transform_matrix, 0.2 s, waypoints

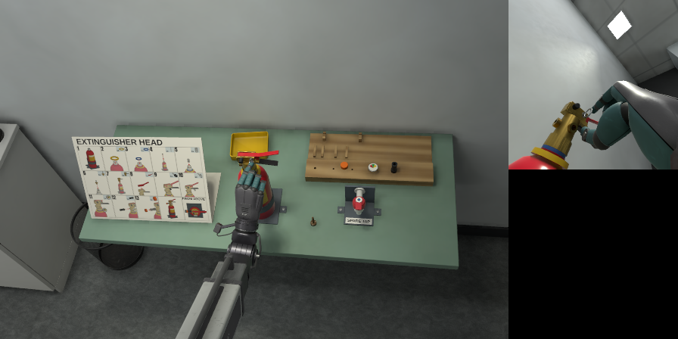R 701 85 294, 100 3 -1, 1 -2 100, 15, tips 15 24 122, 15 71 123, 6 36 87, -9 31 78, -18 32 70. Base. Camera -26 -353 1557, 48 28 -83, 29 -94 -15
matrix: -0.025 0.011 1.000 0.701 0.999 -0.023 0.025 0.085 0.024 1.000 -0.010 0.294; gripper: 0.015; thumb: 0.015 0.024 0.122; index: 0.015 0.071 0.123; middle: 0.006 0.036 0.087; ring: -0.009 0.031 0.078; little: -0.018 0.032 0.070
base: 0.000 0.000 0.000

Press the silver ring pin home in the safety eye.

matrix: -0.026 0.011 1.000 0.697 0.999 -0.022 0.026 0.084 0.022 1.000 -0.010 0.294; gripper: 0.014; thumb: 0.016 0.024 0.122; index: 0.015 0.072 0.123; ring: -0.009 0.032 0.078
